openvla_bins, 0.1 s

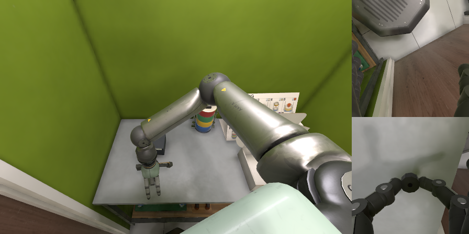R -110 290 697, 0 70 72, 14 71 -69, 20, tips 0 -20 144, 23 78 145, 0 18 146, -23 87 141. L -225 588 520, 9 82 56, -52 52 -68, 126, tips 0 76 145, 23 -74 147, 0 -74 147, -23 -74 147. Base. Head -24 46. Camera 1598, 0 -70 -72

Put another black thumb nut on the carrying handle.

139 113 128 128 124 124 10 128 128 128 128 128 128 128 128 128 128 128 128 128 128 128 128 128 128 255 128 128 128 128 128 128 128 128 128 128 128 128 128 128 128 128 128
